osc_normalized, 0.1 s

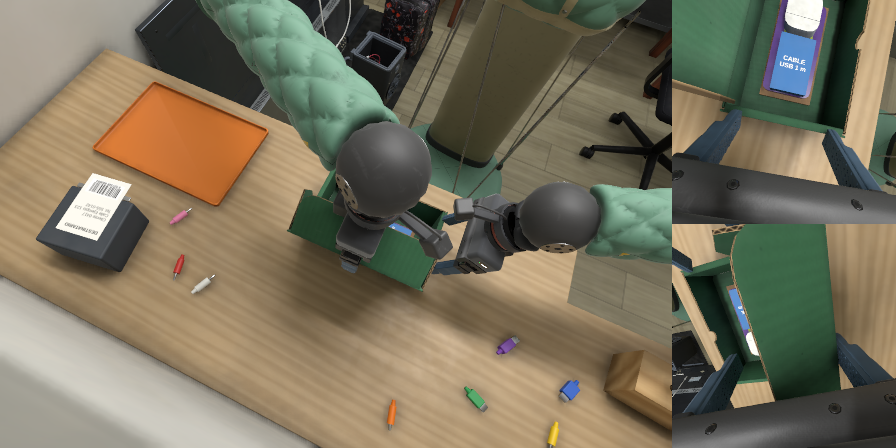R 794 -51 175, -13 -2 -99, 98 12 -13, 96. L 695 62 82, 5 -43 -90, -99 -13 0, 90. Base. Camera 1015 1 677, -38 -17 -91, -52 85 6

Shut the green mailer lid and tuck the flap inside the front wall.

[-0.079, -0.007, 0.023, 0.006, -0.054, 0.000, -0.67, 0.000, 0.000, 0.000, 0.000, 0.000, 0.000, -0.63, 0.000, 0.000, 0.000]
